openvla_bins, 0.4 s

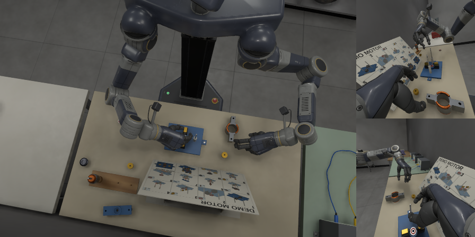R 30 52 978, 47 -15 87, 74 60 -30, 15, tips 15 26 124, 15 68 125, 6 44 74, -10 40 66, -21 39 59. L 277 85 1025, -38 2 93, 86 -36 36, 65, tips 15 -8 125, 24 -87 125, 6 -89 125, -10 -40 66, -21 -39 59. Base. Camera 2010, -1 -27 -96

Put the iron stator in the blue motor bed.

55 121 138 113 148 172 40 128 128 128 128 128 128 128 128 128 128 128 128 128 128 128 121 113 140 112 161 175 185 128 128 128 128 128 128 128 128 128 128 128 128 128 128 128 128 128 128
